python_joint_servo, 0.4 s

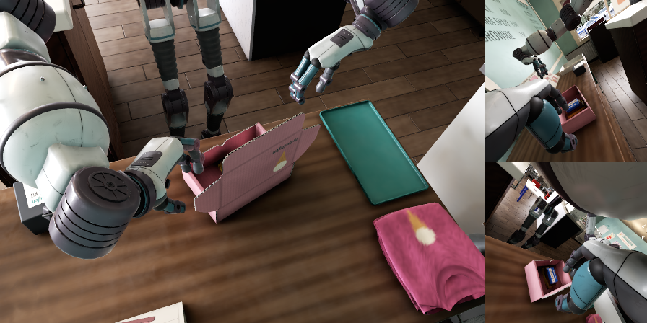R joints 82 32 -60 49 114 -112 -126, 760 -260 239, 2 35 -94, -79 58 20, 56, tips 21 20 153, 30 96 155, 6 96 155. L joints 42 41 -30 108 85 -71 -42, 601 113 186, 6 -23 -97, -18 95 -24, 59, tips 21 -18 153, 30 -98 155, 6 -98 155. Torso joints 550. Base. Camera 1097 -327 835, -48 26 -84, 42 91 4
right.servo_j([1.424, 0.566, -1.042, 0.847, 1.990, -1.949, -2.195])
right.gripper.move(0.056)
right.move_thumb(0.021, 0.020, 0.153)
right.move_index(0.030, 0.096, 0.155)
right.move_middle(0.006, 0.096, 0.155)
left.servo_j([0.729, 0.712, -0.527, 1.893, 1.482, -1.244, -0.726])
left.gripper.move(0.059)
left.move_thumb(0.021, -0.018, 0.153)
left.move_index(0.030, -0.098, 0.155)
left.move_middle(0.006, -0.098, 0.155)
torso.move(0.550)
base.move(0.000, 0.000, 0.000)

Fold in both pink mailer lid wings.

right.move_thumb(0.021, 0.020, 0.154)
right.move_index(0.030, 0.096, 0.154)
left.servo_j([0.827, 0.657, -0.511, 1.721, 1.678, -1.373, -1.082])
left.gripper.move(0.060)
left.move_thumb(0.022, -0.019, 0.153)
